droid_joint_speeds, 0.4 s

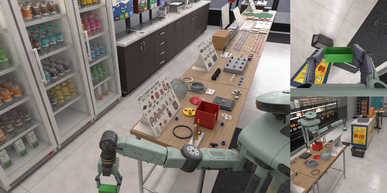R joints -79 109 85 26 95 104 93, 494 653 138, -7 17 -98, -63 -77 -9, 79. Torso joints 567. Base. Camera -122 839 998, 71 -47 -53, -56 -82 -3

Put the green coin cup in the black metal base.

[-0.01, 0.00, 0.00, 0.02, 0.00, 0.00, -0.01, 0.44, 0.000, 0.010, -0.178, 0.258]
